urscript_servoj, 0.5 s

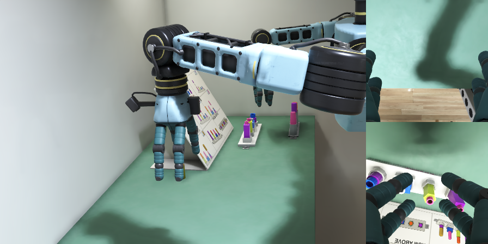R joints 92 100 -94 113 90 -88 -93, 353 -471 135, 0 2 -100, -26 96 2, 31, tips 19 -24 131, 19 24 131, -19 23 131, -19 -23 131. L joints 136 77 -124 105 102 -98 115, 424 393 249, 0 0 -100, 0 -100 0, 112, tips 19 66 131, 19 -66 131, -19 -66 131, -19 66 131. Torso joints 643. Base. Camera 170 1223 582, 27 -92 -29, -96 -25 -8
servoj([1.6064, 1.7517, -1.6486, 1.9649, 1.5649, -1.5312, -1.6229]) # right
rq_move(184) # right
set_thumb([0.019, -0.024, 0.131]) # right
set_index([0.019, 0.024, 0.131]) # right
set_middle([-0.019, 0.023, 0.131]) # right
set_ring([-0.019, -0.023, 0.131]) # right
servoj([2.3659, 1.3463, -2.1589, 1.8262, 1.7779, -1.7158, 2.0157]) # left
rq_move(0) # left
set_thumb([0.019, 0.066, 0.131]) # left
set_index([0.019, -0.066, 0.131]) # left
set_middle([-0.019, -0.066, 0.131]) # left
set_ring([-0.019, 0.066, 0.131]) # left
set_torso([0.643])
set_base([0.000, 0.000, 0.0000])

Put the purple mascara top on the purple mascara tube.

servoj([1.6383, 2.0400, -1.6930, 1.9037, 1.5228, -1.5229, -2.2145]) # right
rq_move(183) # right
set_ring([-0.019, -0.024, 0.131]) # right
servoj([2.3647, 1.3437, -2.1592, 1.8240, 1.7780, -1.7143, 2.0153]) # left
set_base([0.000, 0.000, 0.0001])
